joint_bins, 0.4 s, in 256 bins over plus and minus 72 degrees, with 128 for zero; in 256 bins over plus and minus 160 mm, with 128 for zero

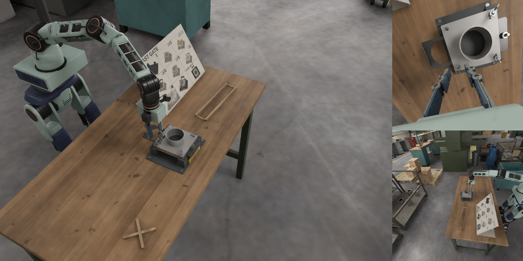R joints -11 70 -51 52 -131 -75 -118, 688 -102 112, 0 0 -100, 100 -1 0, 43. Torso joints 436. Base. Camera 1296 -865 1140, -33 61 -72, 89 47 -1

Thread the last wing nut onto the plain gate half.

128 126 127 127 127 125 128 79 128 128 128 128
